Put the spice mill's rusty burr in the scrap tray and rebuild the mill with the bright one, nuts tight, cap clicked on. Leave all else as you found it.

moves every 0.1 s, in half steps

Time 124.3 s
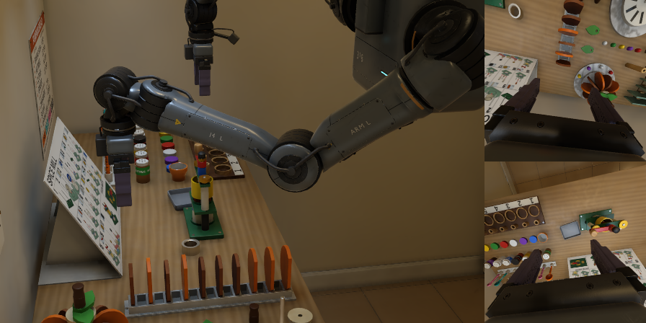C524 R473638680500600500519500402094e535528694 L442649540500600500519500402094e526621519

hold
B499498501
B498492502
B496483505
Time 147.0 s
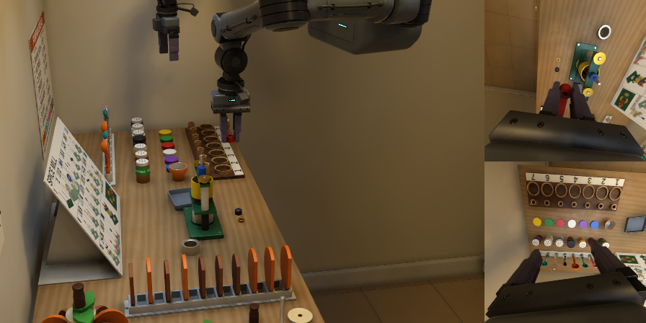C524 R441638769500600500542500409094e498528798 L496663645499600500402499482023e522563583

L585552528e496536505
L571570523e494548515
L556586520e495560516
L541598514
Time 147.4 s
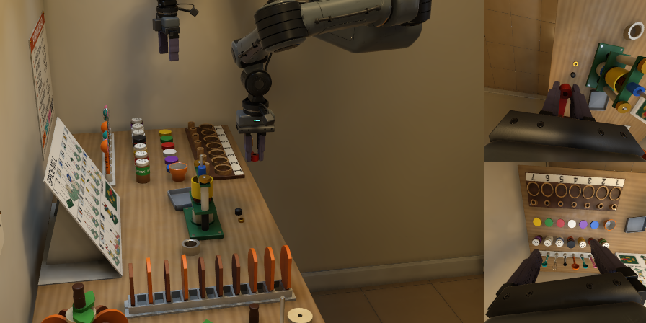C524 R441638770500600500542500409094e498528798 L510677650500600500402500482023e521574586

L525600509
L514604505500498500500
L506606501e509568521
L500604500e510562523
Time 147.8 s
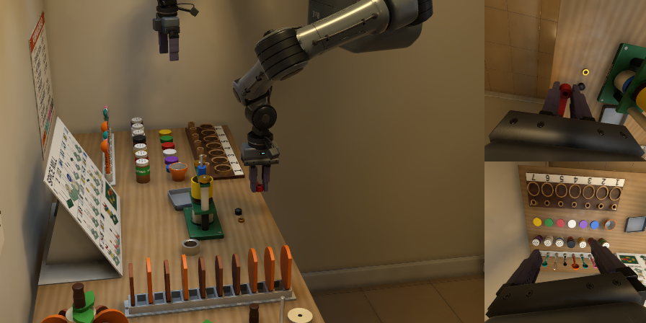C524 R441638770500600500542500409094e498528798 L513703651500600500402500481023e522590590

L500598500e511558524
L500578500
L499556498e516542508
L499534498e517536499
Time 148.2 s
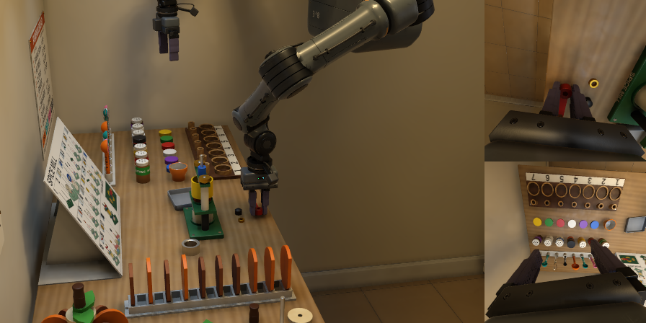C524 R441638770500600500542500409094e498528798 L513719651500600500402500481023e525602594

L500518500500500500515e513524497
hold
L500502500
hold
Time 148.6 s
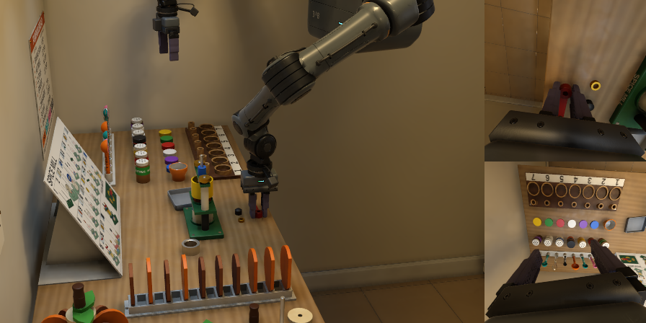C524 R441638769500600500542500409094e498528798 L513721651500600500402500481024e527605594

hold
hold
hold
hold
L500486500
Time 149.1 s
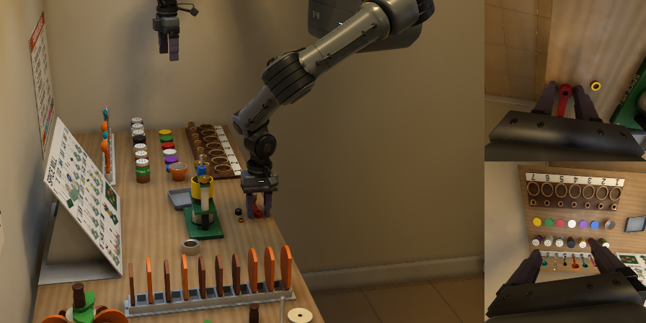C524 R441638770500600500542500409094e498528798 L513721651500600500402500481038e526605594

L500466500
L499440498
L500416500
L500402500e487442477
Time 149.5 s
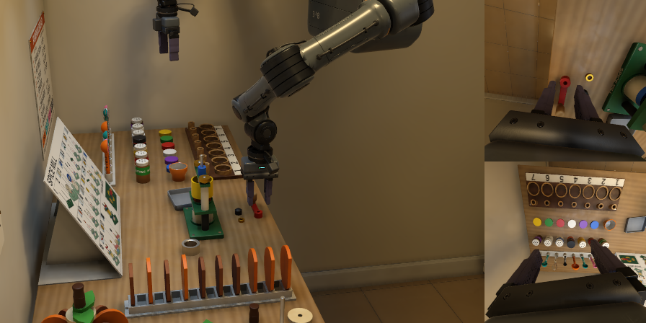C524 R441638770500600500542500409094e498528798 L513708651500600500402500481038e525598590

L500398500e485436481
L494396499e488436481
L488396497e491436482
L475400491e494434482
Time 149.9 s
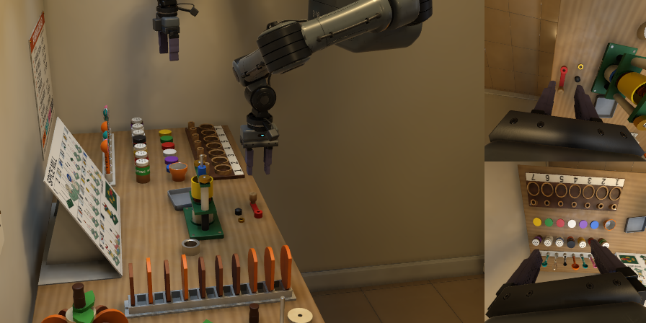C524 R441638770500600500542500409094e497528798 L512688651499600500402499481038e523584585

L465406487500500500497e493422488
L448414482e495422491
Re499500498 L433426479e496424498
L419446474e496432505
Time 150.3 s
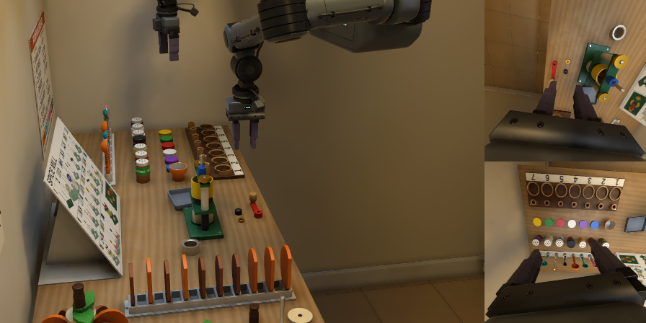C524 R441638769500600500542500409094e498528798 L501666647499600500402499481035e522567583

L411462470e496450511
L410478469
L414496471
L436520479
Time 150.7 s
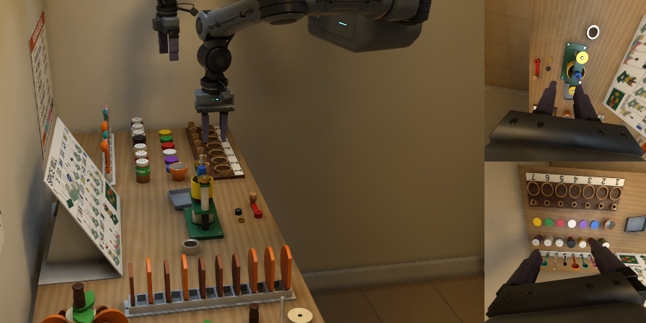C524 R441638769500600500542500409094e497528798 L483660641500600500402500481035e520560586

L457538488
L478558494
L492570496
L500570500
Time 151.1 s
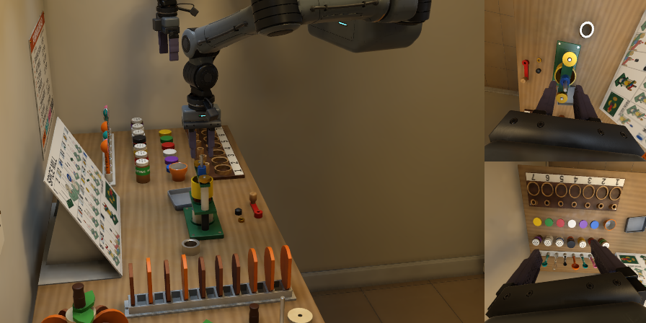C524 R441638770500600500542500409094e497528798 L475670638500600500402500481035e518568590

L500562500
L500542500
L500520500
L500506500
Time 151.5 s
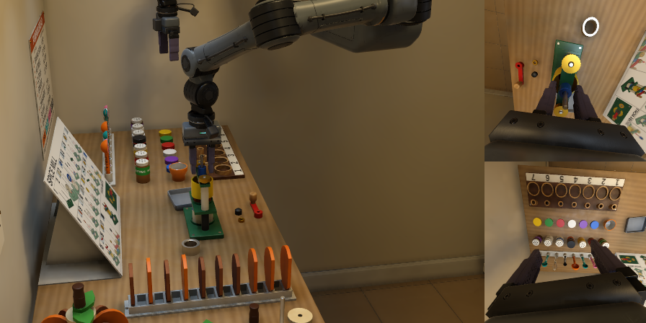C524 R441638770500600500542500409094e497528798 L475682638500600500402500481035e518574591

L500502500
L500500500500500500465
hold
hold
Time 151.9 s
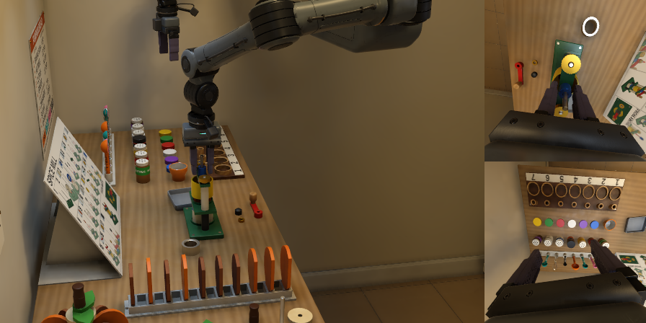C524 R441638770500600500542500409094e497528798 L475682638500600500402500481024e518575592

hold
hold
hold
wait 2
L500488500
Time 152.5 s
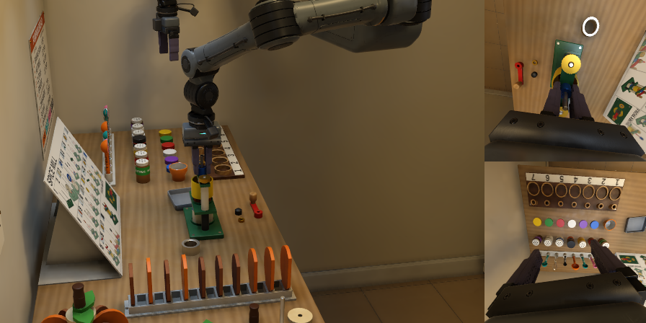C524 R441638770500600500542500409094e497528798 L475682638500600500402500481021e518575592

L500472500
L500458500
L500450500
L500446500
